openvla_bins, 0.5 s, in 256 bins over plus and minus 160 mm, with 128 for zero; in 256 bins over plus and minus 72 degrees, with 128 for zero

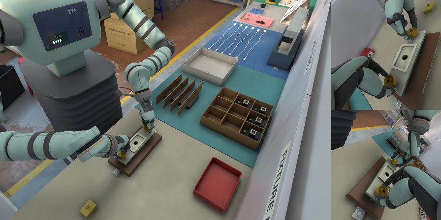R -147 149 679, -3 71 70, 60 -55 58, 11, tips 13 22 104, 14 56 105, 6 36 56. L -69 68 762, -4 70 71, -50 -63 59, 11, tips 12 -23 104, 12 -56 105, 6 -36 55. Base. Camera 657, 3 -70 -71

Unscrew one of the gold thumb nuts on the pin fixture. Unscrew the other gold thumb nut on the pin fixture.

129 128 128 130 84 84 47 128 115 131 127 143 132 128 128 130 128 128 129 130 84 83 44 126 142 131 126 114 131 128 128 129 128 128 128
